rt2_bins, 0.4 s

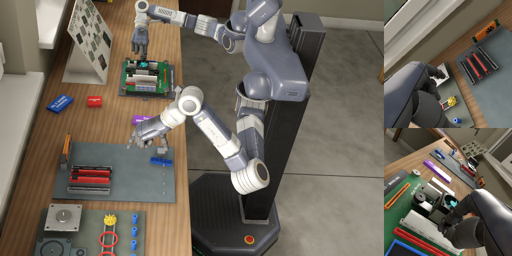R 464 -355 75, 0 31 -95, 1 95 31, 0, tips 13 46 122, 22 45 124, 9 53 127, -10 43 56, -22 41 51. L 432 396 251, 0 1 -100, -100 0 0, 72, tips 15 13 123, 15 -106 123, 6 -43 74, -10 -40 66, -21 -39 59. Base. Camera 455 1471 1293, -11 -74 -66, -99 4 11

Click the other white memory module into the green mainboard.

0 128 127 128 128 128 128 254 128 128 128 128 128 128 128 128 128 128 128 128 128 128 128 128 128 128 128 128 128 63 128 128 128 128 128 128 128 128 128 128 128 128 128 128 128 128 128 128
